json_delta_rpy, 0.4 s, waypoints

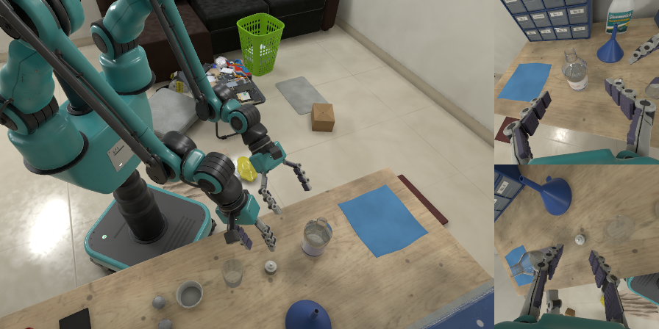R 653 -202 955, 41 -2 -91, -91 -9 -41, 55. L 699 -56 970, 70 -36 -61, -46 -89 0, 104. Camera 746 -529 1679, -23 59 -77, 93 36 0

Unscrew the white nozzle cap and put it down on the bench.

{"right": {"position": {"x": -26.9, "y": 1.1, "z": 27.3}, "rotation": {"roll": -0.1, "pitch": -7.5, "yaw": 0.0}}, "left": {"position": {"x": -28.4, "y": 14.6, "z": 19.4}, "rotation": {"roll": 2.7, "pitch": 4.4, "yaw": 0.4}, "grip": 0.89}}
